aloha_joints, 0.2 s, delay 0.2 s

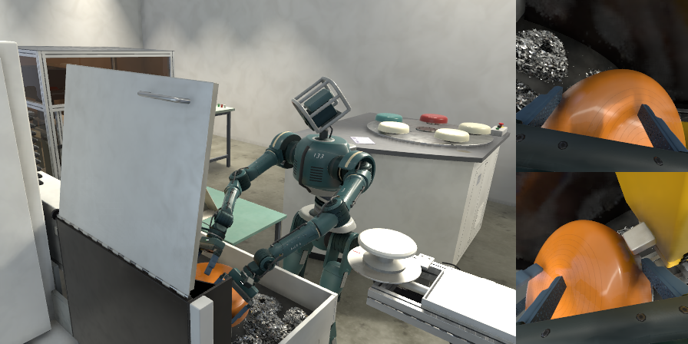R joints 71 -1 -84 43 43 -40 -113, 711 43 943, 69 24 -68, 2 -95 -31, 110. L joints 80 25 -112 44 103 -19 -133, 743 235 913, 69 -22 -69, 27 -81 53, 110. Torso joints 465. Base. Camera 1360 1135 1747, -61 -73 -32, -77 63 3
[1.390, 0.439, -1.958, 0.764, 1.796, -0.324, -2.324, 1.00, 1.238, -0.025, -1.461, 0.748, 0.746, -0.702, -1.979, 1.00, 0.465, 0.000, 0.000, 0.000]

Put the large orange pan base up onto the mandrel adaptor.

[1.392, 0.376, -1.994, 0.730, 1.759, -0.337, -2.262, 1.00, 1.195, -0.009, -1.436, 0.733, 0.785, -0.601, -2.013, 1.00, 0.465, 0.000, 0.000, 0.000]
